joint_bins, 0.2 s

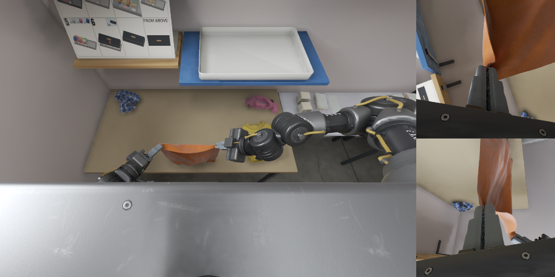R joints 60 36 -100 133 -30 -49 63, 360 -43 1043, 30 60 -74, -95 18 -25, 2. L joints -33 10 10 134 -40 -24 88, 353 196 1039, 80 -47 -39, -12 51 -85, 2. Torso joints 942. Base. Head 0 64. Camera 112 0 1616, 44 0 -90, 0 -100 0

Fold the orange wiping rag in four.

128 128 128 128 128 128 128 0 128 131 130 128 128 130 130 0 128 128 128 128 128 128
